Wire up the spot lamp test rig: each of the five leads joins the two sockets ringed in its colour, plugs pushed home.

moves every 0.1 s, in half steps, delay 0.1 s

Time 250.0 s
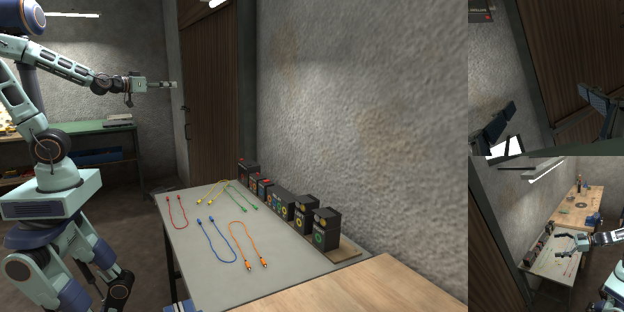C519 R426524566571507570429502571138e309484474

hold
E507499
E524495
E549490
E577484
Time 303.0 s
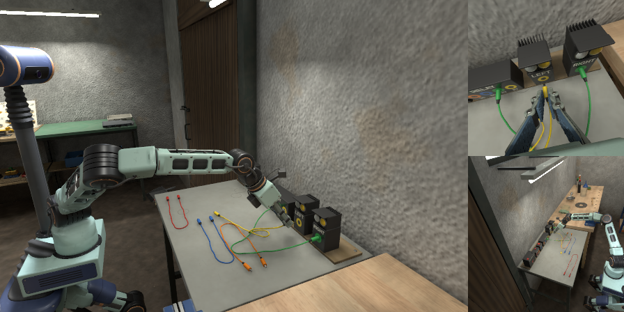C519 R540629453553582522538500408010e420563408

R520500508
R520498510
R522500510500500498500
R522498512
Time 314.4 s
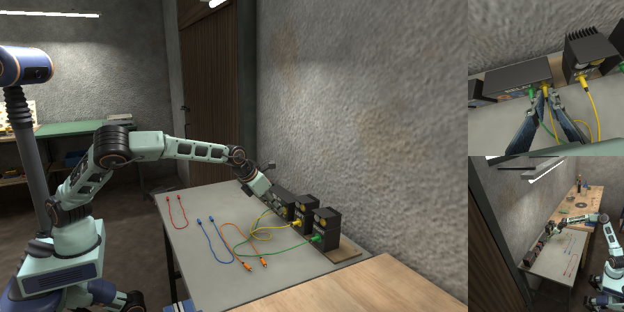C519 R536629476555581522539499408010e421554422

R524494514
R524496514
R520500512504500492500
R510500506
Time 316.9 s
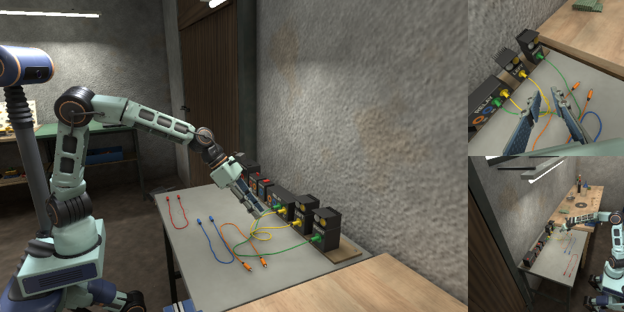C519 R511615443557578474457501410028e392529442

R453524428498570500500
R461528440498562500500
R472530458498548502500
R484528476498530502500
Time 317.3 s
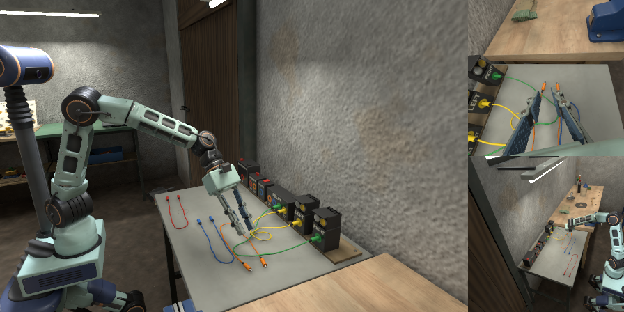C519 R502620428538577450420501440028e398531444

R492524486498516500500
R496514494500506500500
R498508500
R500504500
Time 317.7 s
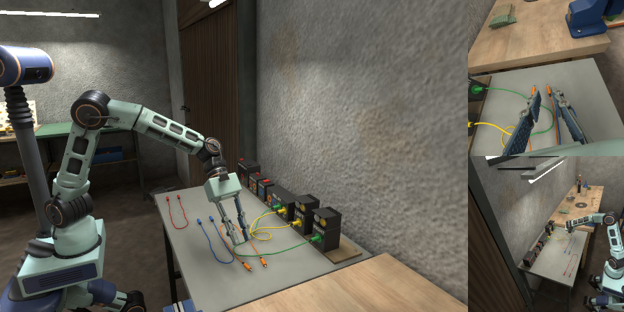C519 R500624425532577445414500450028e401533443

hold
R500502500
hold
hold
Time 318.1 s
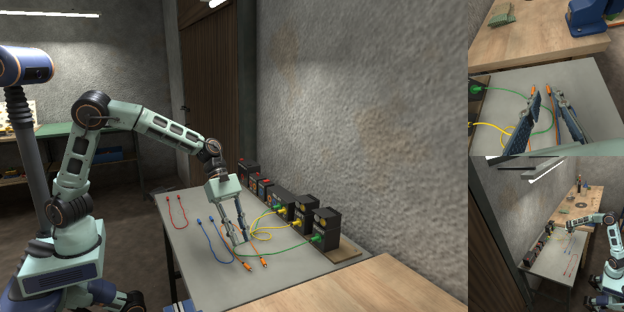C519 R500625425532578446414500450028e401533443

hold
R502508496
R504518490
R504534484500498500500
R506542480498496500500
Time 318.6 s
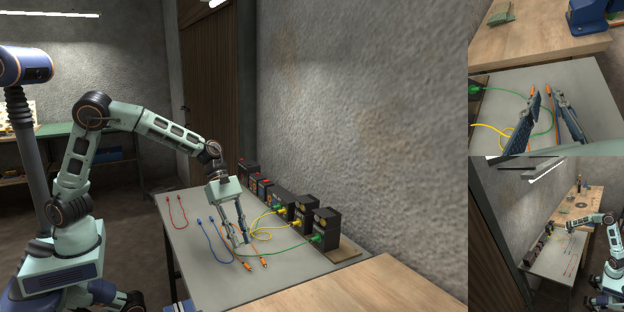C519 R501628424532578446414500449028e403534442

R506546482498496500500
R506546486500496500500
R504536490e516512486
R504524494
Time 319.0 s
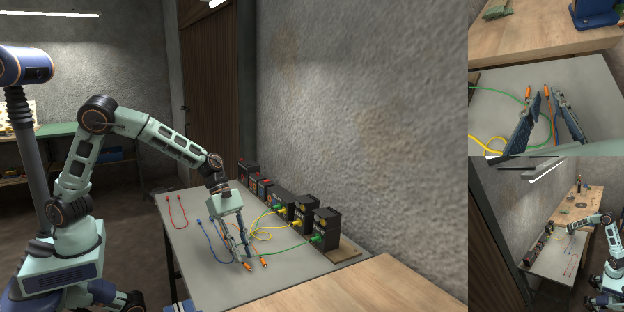C519 R502638420533577446415500447028e407536440

R502512496
R500504498
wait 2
R500506498500500500490
R500506498500500500490
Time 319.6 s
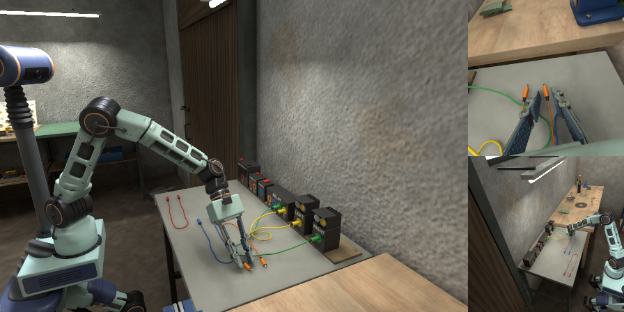C519 R502639420534577446415500447028e407537440

R500504498500500500490
R502504500500500500478
hold
hold
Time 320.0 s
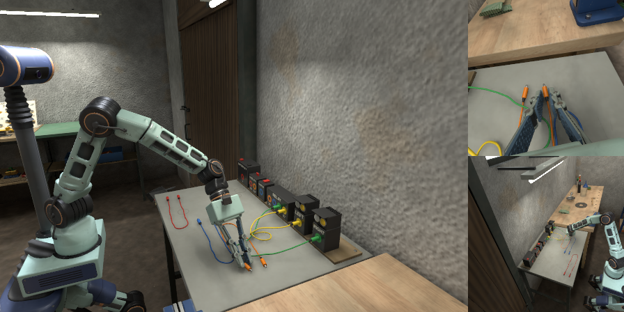C519 R502640420534577446415500447011e408537440

hold
hold
R500494502
R500478504
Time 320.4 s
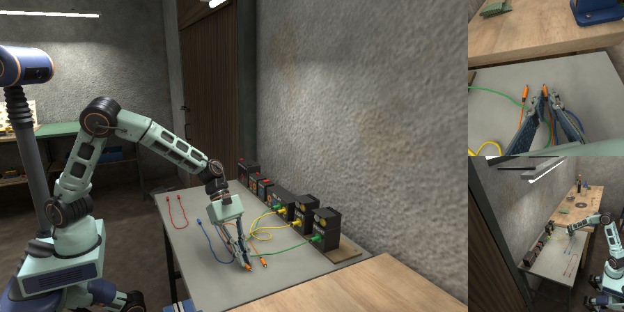C519 R502640420534577446415500447010e407537440

R498446512
R496416524
R498398544500494500500
R499402562500482502500
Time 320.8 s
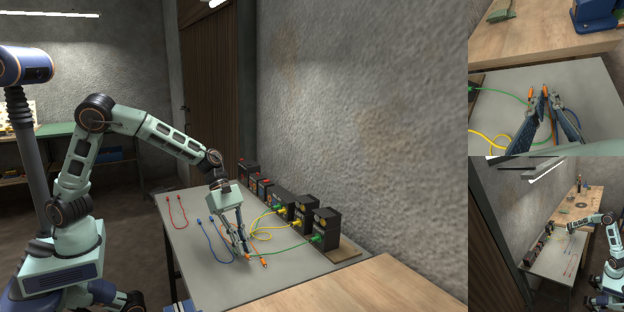C519 R502626424534577446416500446010e400532444

R503412580500466502500e446474519
R507430594500454500500e444476515
R513448606500444500500
R515466618500436500500
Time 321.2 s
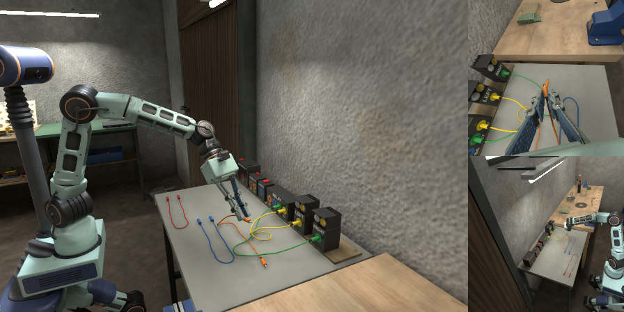C519 R503608442548577458434500425010e388527448

R517482620502432500500
R519496618502430500500
R523512618502430500500
R527526618500428500500e532514464
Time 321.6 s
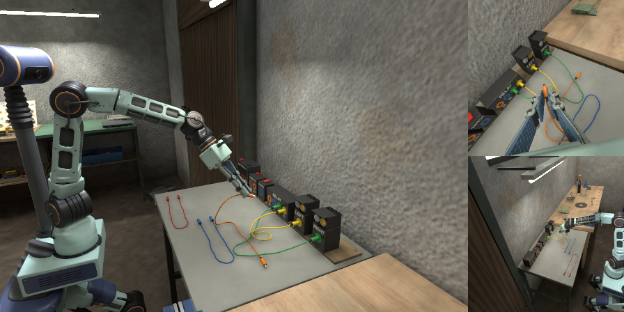C519 R506605468562577486479499402010e384526449

R531538610500432500500
R533548594502440500500
R531552578502450500500
R528548552502466500500
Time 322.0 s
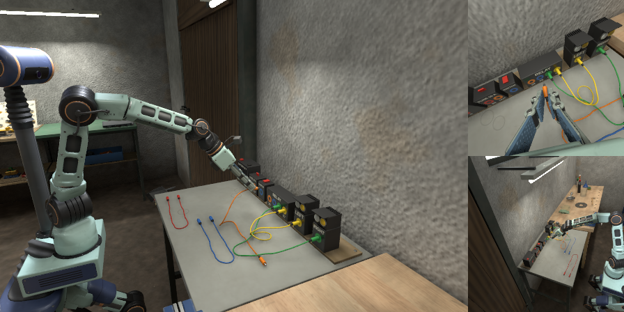C519 R512614491561578516527499404010e399533438

R522538528502480500500
R516526512
R508516506
R502508502
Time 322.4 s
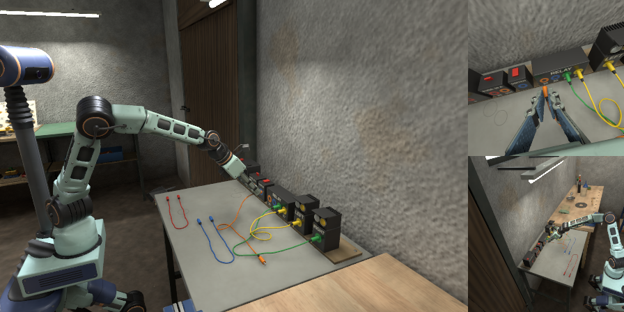C519 R517621497558577525539500408010e406537436

hold
R500500500
hold
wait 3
R502514500
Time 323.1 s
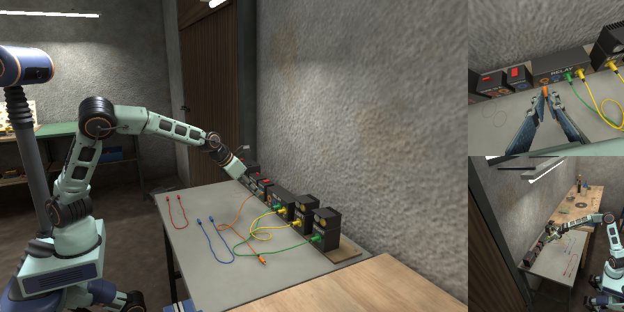C519 R517621497558577524539500408010e406537436

R504526500
R506530502
R510528504
R514522506
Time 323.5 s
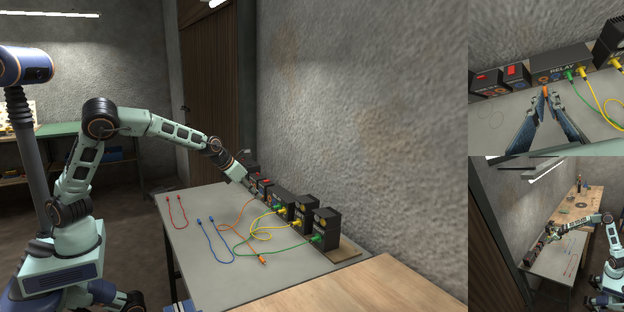C519 R518627498558577525539500408010e409539437

R518516506
R520508506
R520500508
R520498508
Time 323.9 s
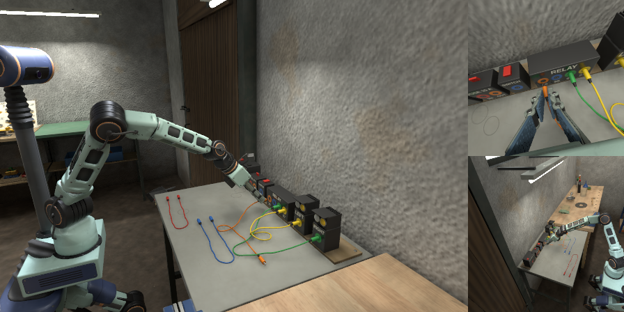C519 R522629499558578524539500408010e413541438

R522498508500500498500e520514500
R526498512
R530496514
R530492514
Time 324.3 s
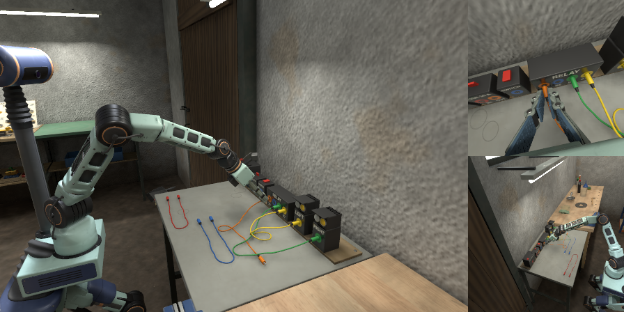C519 R525630500557579524538500408010e417544438

R526492512
R524496512
R522498510
R510498504
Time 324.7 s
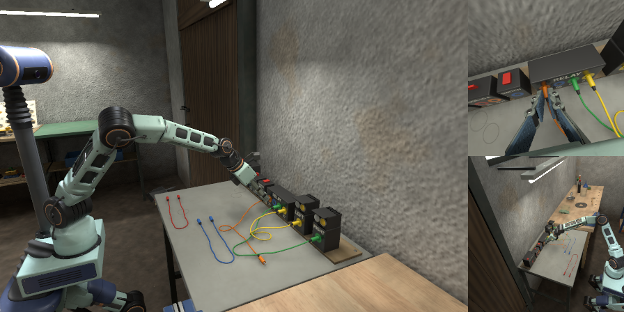C519 R525629501557579523538500408011e418544439

R498498498
R496498498
hold
hold
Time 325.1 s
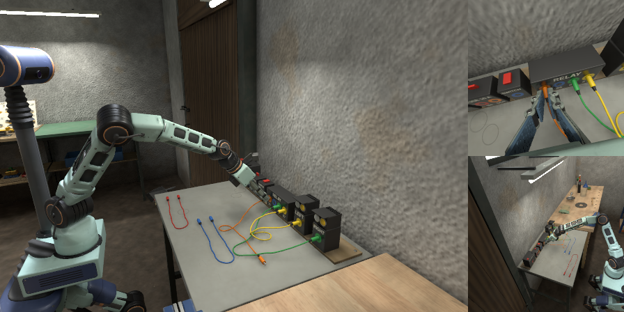C519 R525630501559577524538500408010e416543439

R498498498500500500517
hold
hold
hold
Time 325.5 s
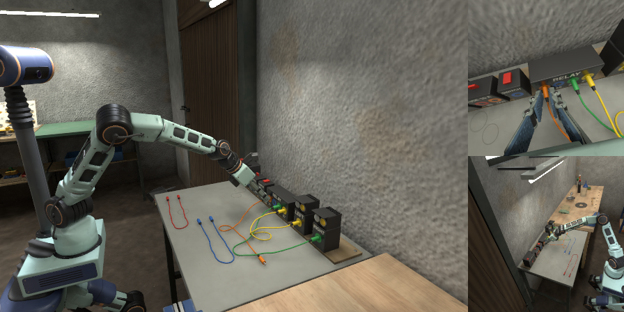C519 R525629500559577524538500408028e415543438

R496492498
R490478492
R484460470500510500500
R479446436500528500500
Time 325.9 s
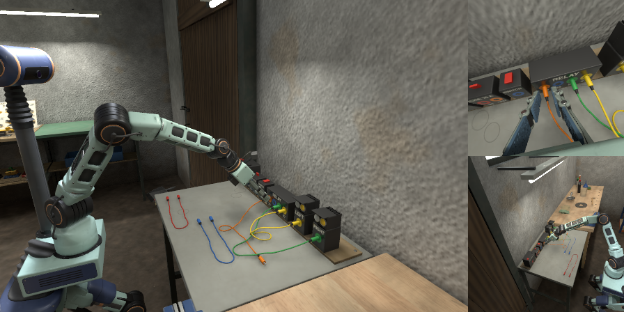C519 R524626499559577524538500407028e411540438

R475448414500548502500
R479462402500562500500e442460545
R483476396500572500500
R487486394500574500500
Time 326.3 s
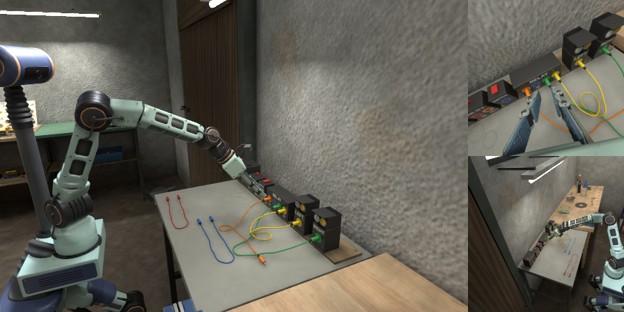C519 R519616480564577501500500400028e399531446

R489494398498574500500
R489500402498572500500
R491506402498572500500
R491512402498574500500
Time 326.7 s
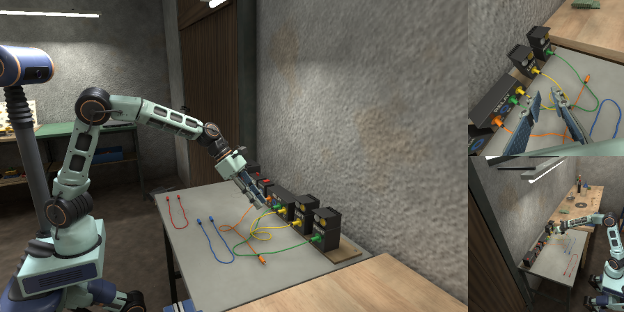C519 R516615457555577467448501415028e402532451

R493520414498570500500e560534503
R493524422498566500500e564540501
R495526436498558500500e558540503
R494526456498544500500
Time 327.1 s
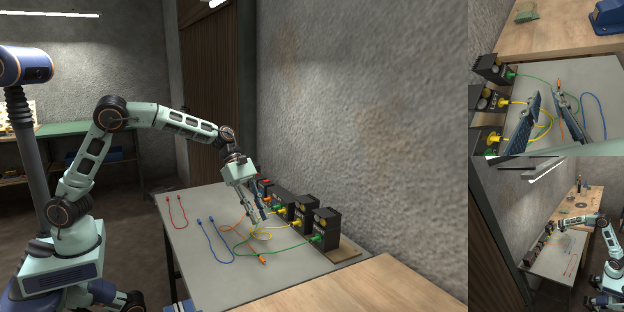C519 R515619439531577444413500451028e414540452

R496524472498528500500
R498522484500514500500
R500514494
R500508498
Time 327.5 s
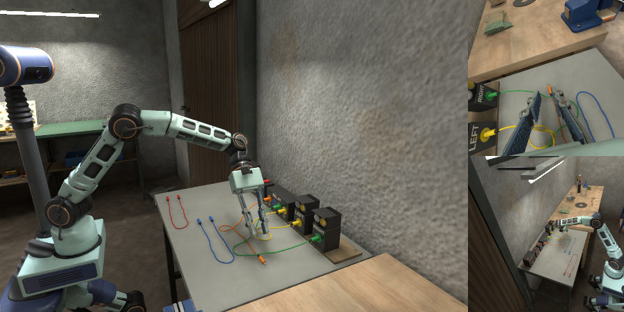C519 R514624433520577439405500469028e420544452

hold
hold
hold
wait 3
R502504494500500500494
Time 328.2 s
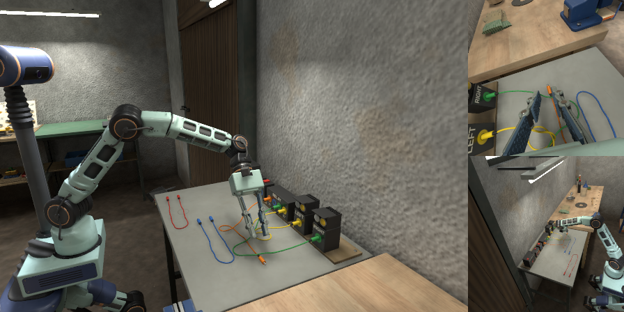C519 R514625433521576439405500468028e419544452

R504508486
R506512476
R508518468500498500500
R508524466500496500500
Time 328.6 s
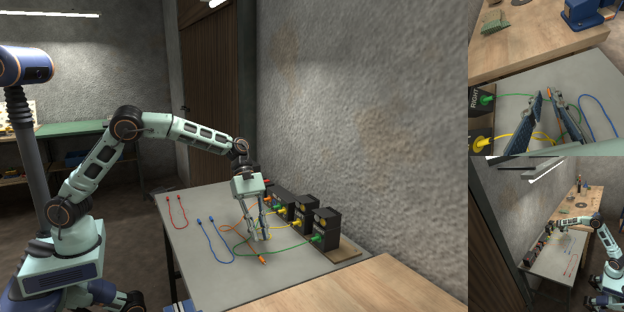C519 R515627429521576439405500468022e420545451

R504528470500496498500
R500532482498494498500
R498536492498492500500
R496536506
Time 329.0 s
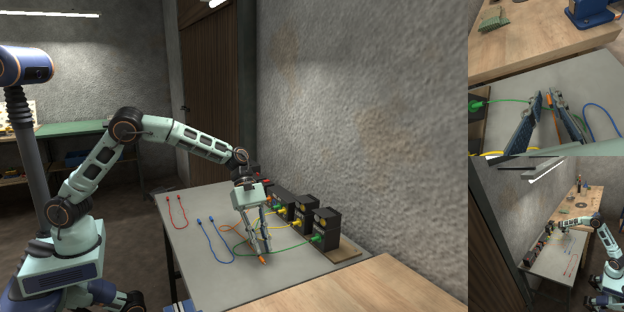C519 R516635424524576439407500463022e421545449

R492532514
R494522516
R496514510
R498508506
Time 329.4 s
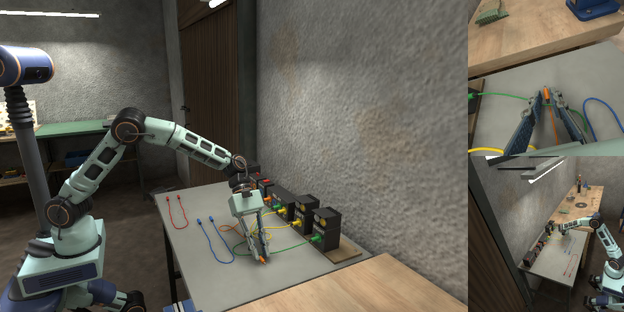C519 R515640427524576439407500463022e422546450

R498506502e500502492
hold
hold
hold
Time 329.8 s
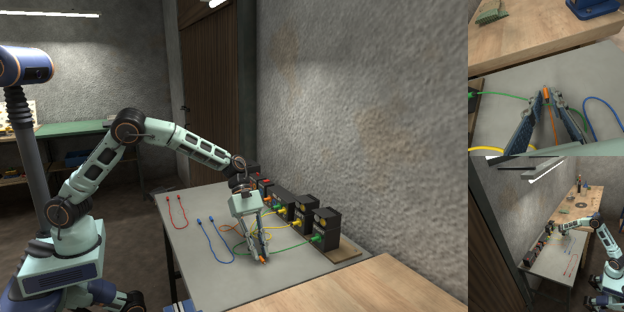C519 R514640427524575439407500463021e422546450

R500506502502500500490
R500506502502500500490
R498506502502500502479
hold
hold
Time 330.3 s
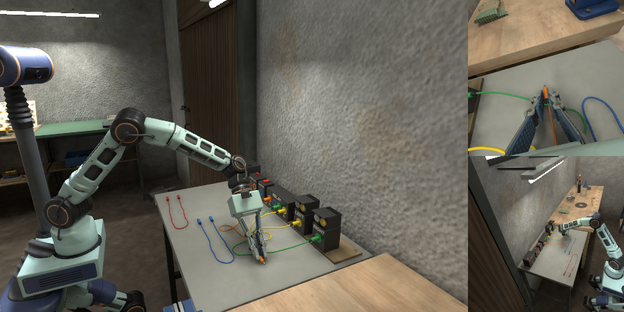C519 R514640427524576439407500463011e422546449

hold
R496498502
R488484502
R470458504
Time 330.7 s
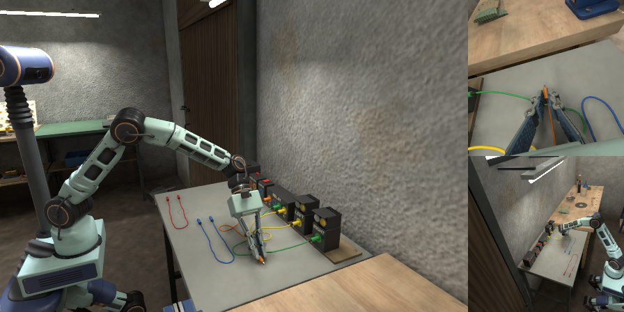C519 R513639427524576440407500463010e420545449

R452432510
R444420529500494500500
R445422553500484500500
R453432576500472502500
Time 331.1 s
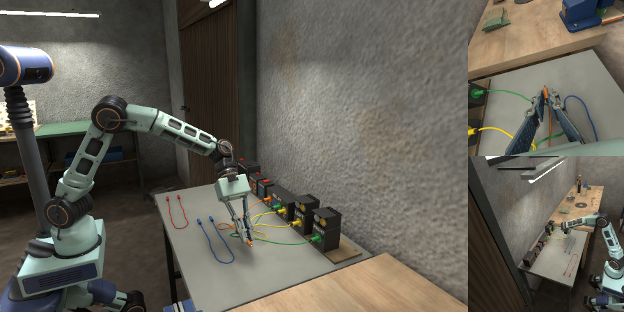C519 R502623433529576442410501457010e405534452

R463444594500462502500
R473458606500454502500
R483470610500450500500
R489478616500448500500
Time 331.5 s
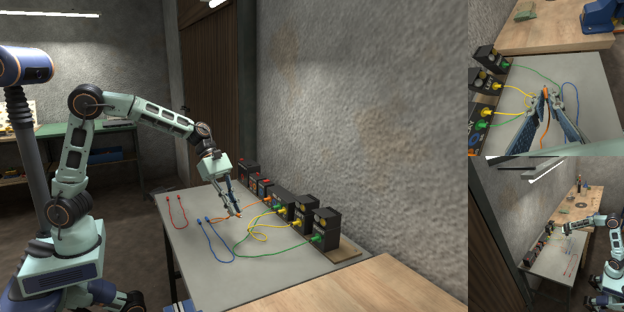C519 R496613455546576454429500430010e388527456

R493488616500448502500
R499494618500446502500
R503498618502446500500
R505502618502446500500
